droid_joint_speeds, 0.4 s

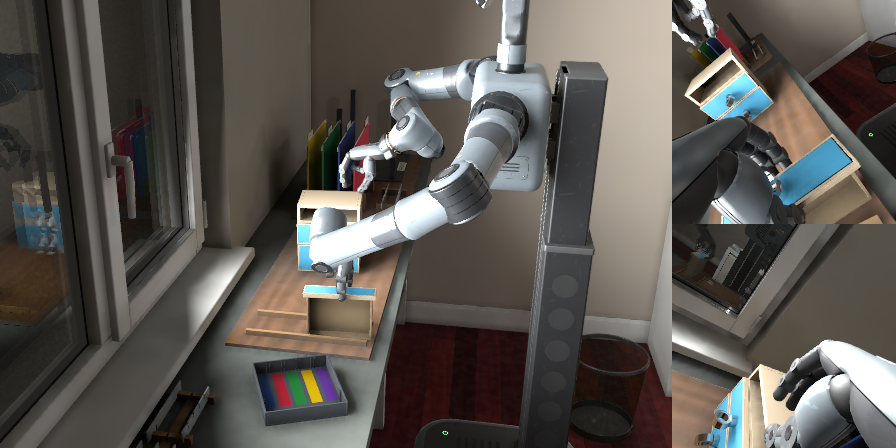R joints 67 48 -93 144 19 -115 126, 417 -60 276, 24 -8 -97, 91 -33 25, 24, tips 17 26 123, 25 67 125, 6 67 124, -13 40 66. L joints 16 83 -50 104 -62 48 94, 389 249 130, -3 1 -100, -8 100 1, 35, tips 16 -21 123, 26 -73 124, 6 -72 124, -13 -41 61. Torso joints 720. Base. Camera 99 1905 967, 17 -91 -37, -98 -18 1

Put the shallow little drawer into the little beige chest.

[0.00, 0.00, 0.00, 0.00, 0.00, 0.00, 0.00, 0.74, 0.000, 0.000, 0.000, 0.000, 0.000, 0.000, 0.000, 0.000, 0.000, 0.000, 0.000, 0.000, 0.07, 0.12, 0.05, 0.12, 0.02, 0.09, 0.09, 0.79, 0.000, 0.000, 0.000, 0.000, 0.000, 0.000, 0.000, 0.000, 0.000, 0.000, -0.003, -0.006, 0.000, 0.000, 0.000, 0.000]
